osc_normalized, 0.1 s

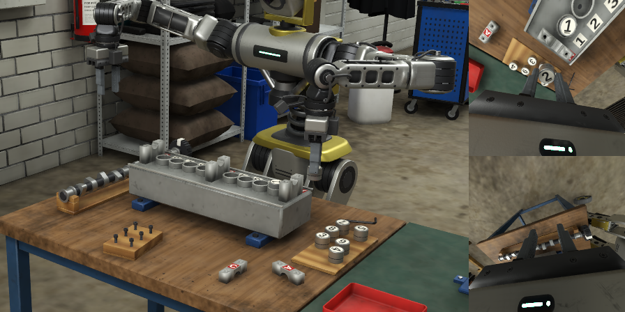R 390 -350 227, 0 0 -100, -100 0 0, 40. L 391 366 185, 0 0 -100, -87 -50 0, 32. Base. Camera 1742 1293 738, -72 -62 -31, -66 75 4

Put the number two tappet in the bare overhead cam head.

[0.000, 0.000, 0.000, 0.000, 0.000, 0.000, 0.27, 0.031, -0.139, 0.014, 0.005, 0.006, -0.103, 0.53, 0.000, 0.000, 0.000]
